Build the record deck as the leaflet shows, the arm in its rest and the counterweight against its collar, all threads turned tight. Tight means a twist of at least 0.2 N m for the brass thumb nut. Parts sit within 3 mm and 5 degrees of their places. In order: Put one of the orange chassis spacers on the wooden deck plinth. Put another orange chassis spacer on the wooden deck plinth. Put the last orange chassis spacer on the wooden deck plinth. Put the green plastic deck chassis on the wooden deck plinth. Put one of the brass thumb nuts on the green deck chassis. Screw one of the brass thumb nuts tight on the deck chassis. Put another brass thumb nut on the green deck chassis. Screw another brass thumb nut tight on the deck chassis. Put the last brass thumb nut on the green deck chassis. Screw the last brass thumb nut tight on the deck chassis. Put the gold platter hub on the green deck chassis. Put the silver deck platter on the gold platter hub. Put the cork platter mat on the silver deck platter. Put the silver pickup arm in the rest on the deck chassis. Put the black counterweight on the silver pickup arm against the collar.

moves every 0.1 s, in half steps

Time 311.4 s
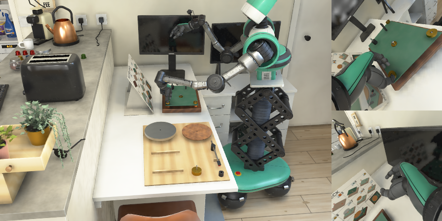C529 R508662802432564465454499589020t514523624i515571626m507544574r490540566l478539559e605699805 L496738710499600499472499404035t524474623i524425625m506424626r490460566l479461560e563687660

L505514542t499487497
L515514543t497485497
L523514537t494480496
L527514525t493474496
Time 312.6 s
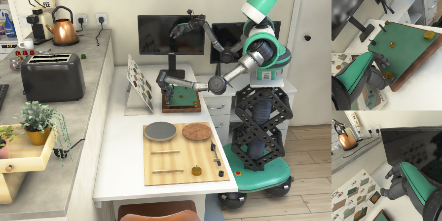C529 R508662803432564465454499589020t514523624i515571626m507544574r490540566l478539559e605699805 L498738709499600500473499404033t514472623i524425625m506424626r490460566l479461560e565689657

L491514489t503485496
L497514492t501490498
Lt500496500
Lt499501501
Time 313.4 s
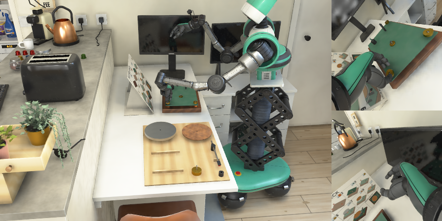C529 R508663803432564465454499589020t514523624i515571626m507544574r490540566l478539559e605699805 L497738708499600501472500404027t517467622i524425625m506424626r490460566l479461560e564688658

L506516506t497515503
L507518512t497517503
L501520516t497517502
L493522519t497516502
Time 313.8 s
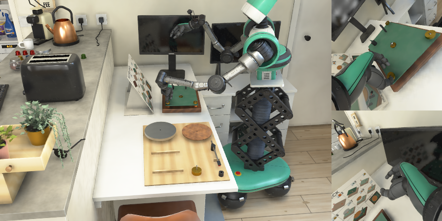C529 R509662803432564465454499589020t514523624i515571626m507544574r490540566l478539559e605699805 L498738711499600501472500404038t517477624i524425625m506424626r490460566l479461560e564688659

L493522523
L498522527
L509524525t495505501
L517524520t495500500e509514495
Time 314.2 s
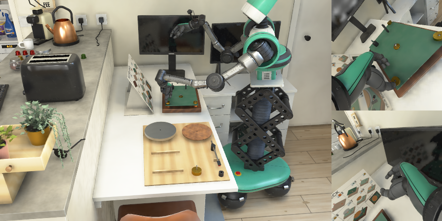C529 R509662803432564465454499589020t514523624i515571626m507544574r490540566l478539559e605699805 L497738716499600499472499404054t516493625i524425625m506424626r490460566l479461560e563687662

L522522510t496493500
L524522497t498487500
L521520485t502482501
L516518476t507479501
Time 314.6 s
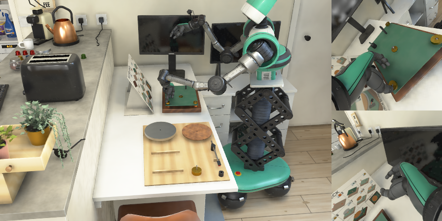C529 R508663803432564465454499589020t514523624i515571626m507544574r490540566l478539559e605699805 L501738716498600499472498404057t504496623i524425625m506424626r490460566l479461560e565690658

L505518471t511478501
L495520470t515480500
L490520476t517483499
L486520485t517488499
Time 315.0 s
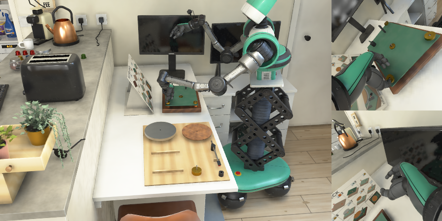C529 R508663803432564465454499589020t514523624i515571626m507544574r490540566l478539559e605699805 L500738711497600500472499404040t506479623i524425625m506424626r490460566l479461560e565689656

L486520500t517493500
L490520514t514496500
L499520524t511498501
L507522531t507498501
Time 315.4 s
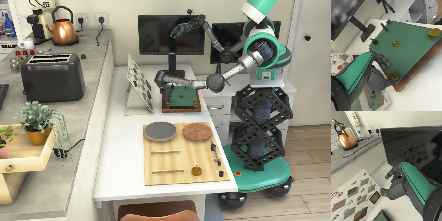C529 R508662802432564465454499589020t514523624i515571626m507544574r490540566l478539559e605699805 L496738712498600500472499404040t520480624i524425625m506424626r490460566l479461560e562686660

L516522533t505495500
L525524529t503490499
L529524517t502484499
L531522504t503478499
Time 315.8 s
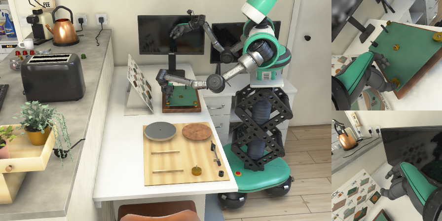C529 R508663802432564465454499589020t514523624i515571626m507544574r490540566l478539559e605699805 L498738716498600498472498404056t515496625i524425625m506424626r490460566l479461560e564688660

L528522492t506473498
L519522481t510470498
L510520475t513469497
L500522474t515471497
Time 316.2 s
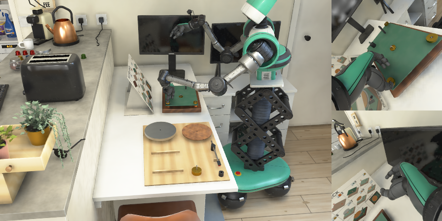C529 R508662803432564465454499589020t514523624i515571626m507544574r490540566l478539559e605699805 L501738713497600499472498404047t511486624i524425625m506424626r490460566l479461560e566690656

L490524480t514474496
L487524487
L492524486t511485497
L497526483t508490498
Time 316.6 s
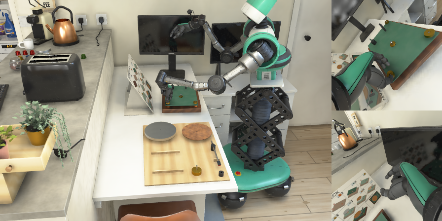C529 R508662803432564465454499589020t514523624i515571626m507544574r490540566l478539559e605699805 L497738709498600500472499404030t519469623i524425625m506424626r490460566l479461560e564688657

L502524487t506495499
Lt504501501
Lt503506502
L506522499t502510503
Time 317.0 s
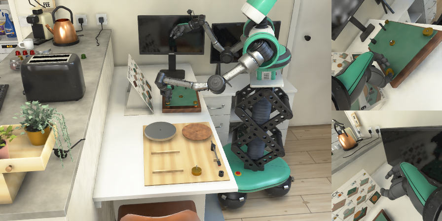C529 R508663803432564465454499589020t514523624i515571626m507544574r490540566l478539559e605699805 L497738707499600501472500404026t520465621i524425625m506424626r490460566l479461560e564688657

L507522500t502513503
L510524505t501516504
L513528513t501517504
L506528517t500517503
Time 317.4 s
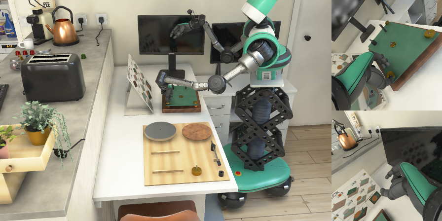C529 R509662803432564465454499589020t514523624i515571626m507544574r490540566l478539559e605699805 L498738710498600500472500404036t518475623i524425625m506424626r490460566l479461560e564688657

L497530518t500516502
L497532521t499513502
L501532525t496509501
L511532526t493504501
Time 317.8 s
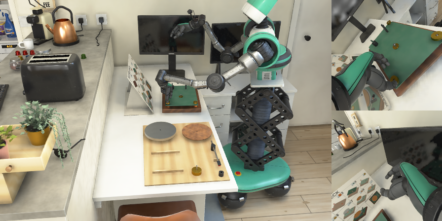C529 R509662803432564465454499589020t514523624i515571626m507544574r490540566l478539559e605699805 L498738715499600499472498404053t522493624i524425625m506424626r490460566l479461560e563687661

L518532522t492498501
L522530510t492490501
L524528497t493483501
L521528485t496477501
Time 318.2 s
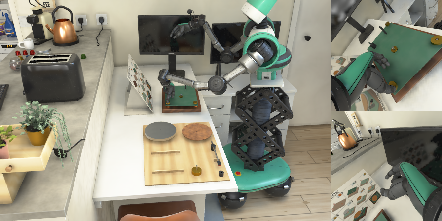C529 R509662803432564465454499589020t514523624i515571626m507544574r490540566l478539559e605699805 L501738716498600498472497404061t509500624i524425625m506424626r490460566l479461560e565690659

L515528474t501474500
L503528470t506473500
L494528468t510475499
L488528477t512479499
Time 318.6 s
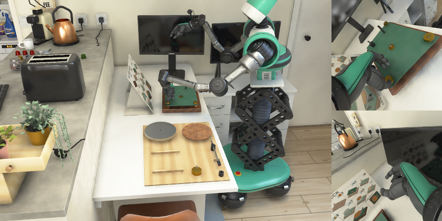C529 R509662803432564465454499589020t514523624i515571626m507544574r490540566l478539559e605699805 L500738710497600499472498404040t507479623i524425625m506424626r490460566l479461560e566691655

L483530487t512484499
L485530502t511489499
L489530516t508493500
L496530528t505495500
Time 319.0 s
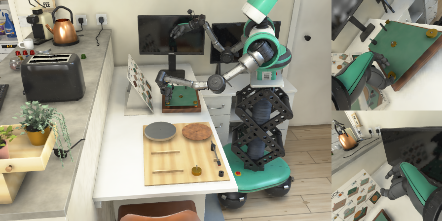C529 R509662802432564465454499589020t514523624i515571626m507544574r490540566l478539559e605699805 L497738711498600499473499404038t521477624i524425625m506424626r490460566l479461560e564688658

L505530535t502495500
L515532535t498492500
L522532531t496487499
L528532518t495481499
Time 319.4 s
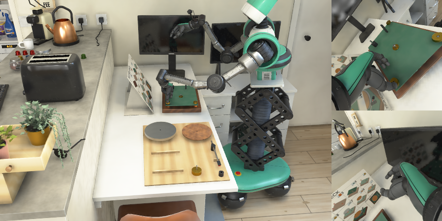C529 R509662802432564465454499589020t514523624i515571626m507544574r490540566l478539559e605699805 L499738716498600498472497404056t518496625i524425625m506424626r490460566l479461560e563688661

L529532505t496474498
L524530492t499469497
L517530482t504467497
L507530477t508466496
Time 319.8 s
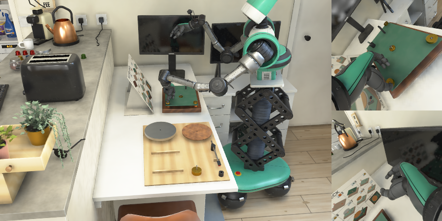C529 R509662803432564465454499589020t514523624i515571626m507544574r490540566l478539559e605699805 L501738713497600498472497404049t507488624i524425625m506424626r490460566l479461560e566691657

L499530475t511468496
L491530482t513472496
L488530488t513478496
L491532489t512484497
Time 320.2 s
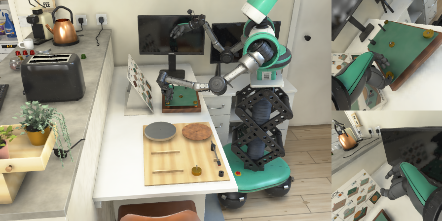C529 R509662803432564465454499589020t514523624i515571626m507544574r490540566l478539559e605699805 L498738709497600499473499404031t514470622i524425625m506424626r490460566l479461560e565689656

L495532484t510488498
L503532489t508494499
Lt507500501
Lt506505502
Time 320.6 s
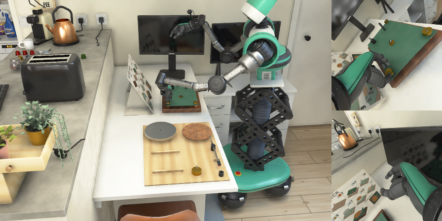C529 R508662803432564465454499589020t514523624i515571626m507544574r490540566l478539559e605699805 L497739707498600500472500404025t516464621i524425625m506424626r490460566l479461560e564688656

Lt506508503
Lt506511504
Lt506514504
L510532505t506516504
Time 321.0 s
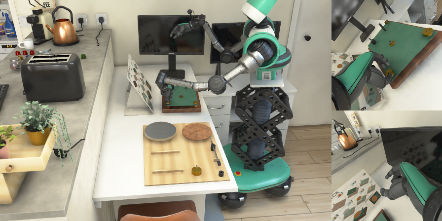C529 R509662803432564465454499589020t514523624i515571626m507544574r490540566l478539559e605699805 L497738708498600501472500404028t516468622i524425625m506424626r490460566l479461560e564688657

L513534513t505519504
L505536516t505519504
L498536515t505516503
L498538520t504513502
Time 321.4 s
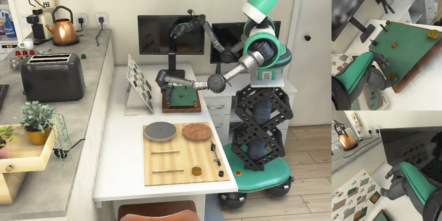C529 R509662803432564465454499589020t514523624i515571626m507544574r490540566l478539559e605699805 L497738712498600500472499404043t521483624i524425625m506424626r490460566l479461560e563688659

L504540526t501510501
L513540525t498505501
L520538518t497498501
L525538506t496490502
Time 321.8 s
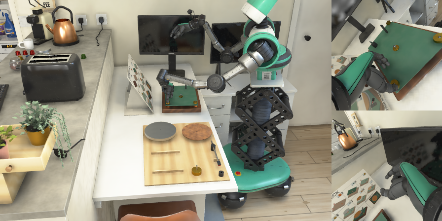C529 R509662803432564465454499589020t514523624i515571626m507544574r490540566l478539559e605699805 L499738717498600498472497404062t519501624i524425625m506424626r490460566l479461560e564689661

L527536495t496483502
L523536484t498477501e521518473
L515536472t503473501
L505536466t508472500
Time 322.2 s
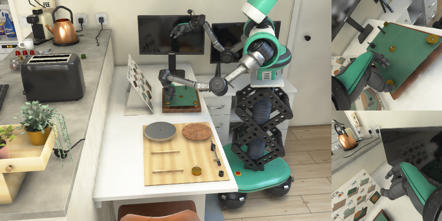C529 R509662803432564465454499589020t514523624i515571626m507544574r490540566l478539559e605699805 L502738714496600498472497404052t506491624i524425625m506424626r490460566l479461560e566691656

L496536467t511474499
L489536474t513479499
L487538482t514484499
L489538483t513490499
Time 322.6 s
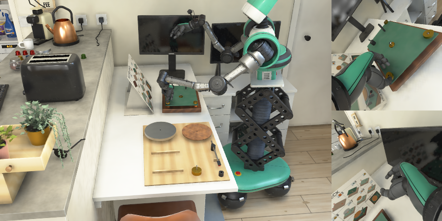C529 R509662803432564465454499589020t514523624i515571626m507544574r490540566l478539559e605699805 L498738709497600499472498404032t514472623i524425625m506424626r490460566l479461560e565689656

L495540480t511494500
Lt509500501
L506538491t508506503
Lt507511504
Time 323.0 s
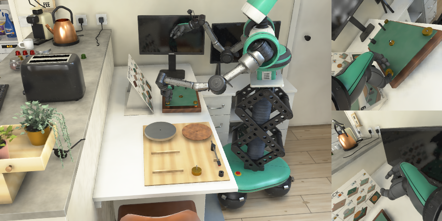C529 R509662803432564465454499589020t514523624i515571626m507544574r490540566l478539559e605699805 L497738707497600500472500404026t516465621i524425625m506424626r490460566l479461560e564688656

Lt507514504
L508538497t507517504
L511540503t507520504
L514542510t507522504
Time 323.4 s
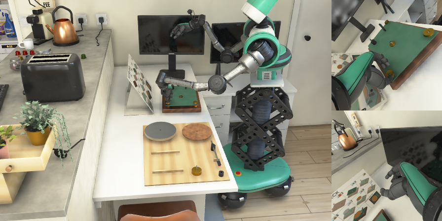C529 R509662803432564465454499589020t514523624i515571626m507544574r490540566l478539559e605699805 L498738709497600501472500404032t516472622i524425625m506424626r490460566l479461560e564688656

L507542515t506522504
L500544514t506520503
L499546517t505517502
L504546521t502513501
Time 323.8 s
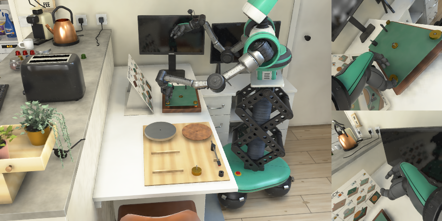C529 R509662803432564465454499589020t514523624i515571626m507544574r490540566l478539559e605699805 L497738714498600499472498404050t522489624i524425625m506424626r490460566l479461560e563687660

L513546520t499508501
L521546515t498501502
L526544505t497493502
L528542492t497485502
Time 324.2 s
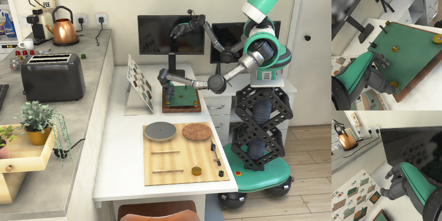C529 R509662803432564465454499589020t514523624i515571626m507544574r490540566l478539559e605699805 L501738717497600497472496404065t514504624i524425625m506424626r490460566l479461560e564689660

L521542477t500478502
L515542467t504474502
L506542464t509473501
L497542464t513475500
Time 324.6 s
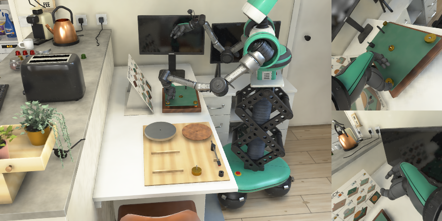C529 R509662803432564465454499589020t514523624i515571626m507544574r490540566l478539559e605699805 L502738712495600498472496404046t506486624i524425625m506424626r490460566l479461560e567691655

L488544472t515479499
L485544479t516485499
L490546480t514491500
L496546479t512496501
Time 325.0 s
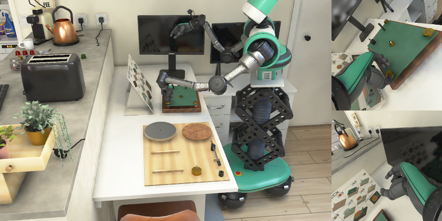C529 R509662803432564465454499589020t514523624i515571626m507544574r490540566l478539559e605699805 L498738708496600499472498404029t515468622i524425625m506424626r490460566l479461560e565689656

L503546482t509501502
Lt508507503
Lt508513504
Lt507517504
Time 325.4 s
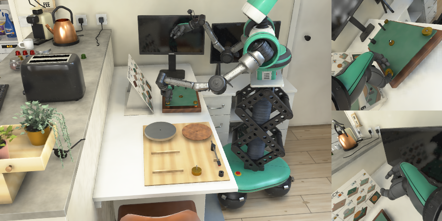C529 R509662803432564465454499589020t514523624i515571626m507544574r490540566l478539559e605699805 L497739707497600500472500404025t516465621i524425625m506424626r490460566l479461560e564688656

L509544495500494493500t507520504
L507546493501462494500t507522504
L506546491501426494500t506524504
L508546486501408494500t506526504
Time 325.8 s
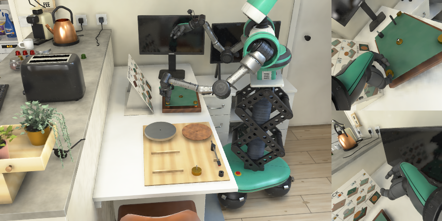C529 R509662803432564465454499589020t514523624i515571626m507544574r490540566l478539559e605699805 L497738708497600500507500400029t516468621i524425625m506424626r490460566l479461560e570693651

L508546486501404494500t505528504
L509546488501404494500t505531504
L509546488502404496500t505534503
L512548488502404496500t505535503
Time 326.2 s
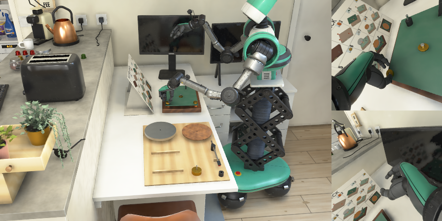C529 R509662803432564465454499589020t514523624i515571626m507544574r490540566l478539559e605699805 L497738708497600500570502428028t517468621i524425625m506424626r490460566l479461560e581701644

L513548490501404494500t504537503
L513548490500404496500t503538502
L514548492500404496500t503539502
L516548495498404497500t501540501
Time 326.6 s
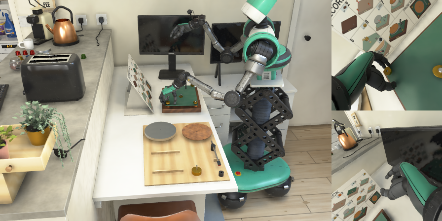C529 R508663803432564465454499589020t514523624i515571626m507544574r490540566l478539559e605699805 L498741707500600500597500476057t519497624i524425625m506424626r490460566l479461560e588708651

L495502496500498500500t499513499i499495500m500496499
Lt499503500m500496500
Lt497491501
Lt497484501i500499500
